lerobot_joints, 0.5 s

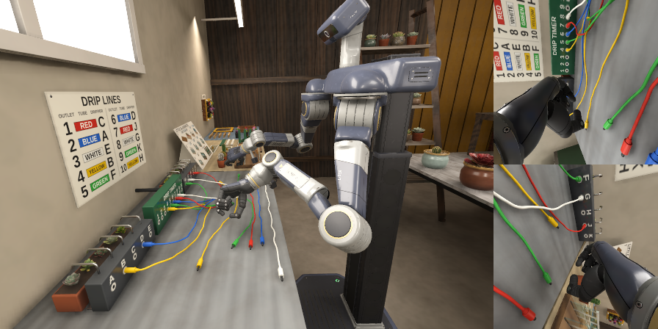R joints 84 46 -98 112 0 -72 8, 472 -381 71, 12 -64 -76, 99 17 0, 10, tips 18 29 107, 18 65 108, 6 44 74, -10 40 66, -21 39 60. L joints 60 41 -106 119 -12 -84 15, 460 189 75, 34 58 -74, -88 48 -2, 9, tips 17 -30 106, 17 -65 108, 6 -43 74, -10 -40 66, -21 -39 59. Torso joints 561. Base. Camera 366 846 458, 3 -95 -30, -100 -2 -4
{"right_j1.pos": 83.7, "right_j2.pos": 46.2, "right_j3.pos": -98.4, "right_j4.pos": 112.1, "right_j5.pos": 0.3, "right_j6.pos": -72.0, "right_j7.pos": 7.8, "right_grip.pos": 10, "right_thumb_x.pos": 17.6, "right_thumb_y.pos": 29.2, "right_thumb_z.pos": 106.7, "right_index_x.pos": 17.6, "right_index_y.pos": 64.5, "right_index_z.pos": 107.9, "right_middle_x.pos": 6.3, "right_middle_y.pos": 43.6, "right_middle_z.pos": 74.3, "right_ring_x.pos": -10.0, "right_ring_y.pos": 40.1, "right_ring_z.pos": 65.9, "right_little_x.pos": -21.0, "right_little_y.pos": 38.7, "right_little_z.pos": 59.7, "left_j1.pos": 59.8, "left_j2.pos": 40.7, "left_j3.pos": -105.9, "left_j4.pos": 119.0, "left_j5.pos": -12.2, "left_j6.pos": -83.8, "left_j7.pos": 15.0, "left_grip.pos": 9, "left_thumb_x.pos": 17.2, "left_thumb_y.pos": -30.0, "left_thumb_z.pos": 106.1, "left_index_x.pos": 17.5, "left_index_y.pos": -64.6, "left_index_z.pos": 107.9, "left_middle_x.pos": 6.0, "left_middle_y.pos": -43.5, "left_middle_z.pos": 73.9, "left_ring_x.pos": -9.9, "left_ring_y.pos": -40.0, "left_ring_z.pos": 66.3, "left_little_x.pos": -21.0, "left_little_y.pos": -39.2, "left_little_z.pos": 59.5, "t1.pos": 560.9, "forward.pos": 0.0, "left.pos": 0.0, "turn_left.pos": 0.0}

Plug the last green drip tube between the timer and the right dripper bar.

{"right_j1.pos": 85.9, "right_j2.pos": 40.7, "right_j3.pos": -103.9, "right_j4.pos": 107.6, "right_j5.pos": -10.2, "right_j6.pos": -74.8, "right_j7.pos": 16.8, "right_grip.pos": 10, "right_thumb_x.pos": 17.6, "right_thumb_y.pos": 29.0, "right_thumb_z.pos": 106.5, "right_index_x.pos": 17.2, "right_index_y.pos": 64.9, "right_index_z.pos": 107.7, "right_middle_x.pos": 6.3, "right_middle_y.pos": 43.7, "right_middle_z.pos": 74.6, "right_ring_x.pos": -10.1, "right_ring_y.pos": 40.5, "right_ring_z.pos": 65.7, "right_little_x.pos": -20.6, "right_little_y.pos": 38.6, "right_little_z.pos": 59.8, "left_j1.pos": 72.2, "left_j2.pos": 40.0, "left_j3.pos": -119.0, "left_j4.pos": 116.9, "left_j5.pos": -17.4, "left_j6.pos": -81.8, "left_j7.pos": 23.4, "left_grip.pos": 9, "left_thumb_x.pos": 17.2, "left_thumb_y.pos": -29.5, "left_thumb_z.pos": 106.6, "left_index_x.pos": 18.0, "left_index_y.pos": -64.9, "left_index_z.pos": 107.7, "left_middle_x.pos": 5.8, "left_middle_y.pos": -43.1, "left_middle_z.pos": 73.8, "left_ring_x.pos": -9.9, "left_ring_y.pos": -40.0, "left_ring_z.pos": 66.3, "left_little_x.pos": -21.6, "left_little_y.pos": -39.2, "left_little_z.pos": 59.8, "t1.pos": 561.0, "forward.pos": 0.2, "left.pos": 0.0, "turn_left.pos": 0.0}
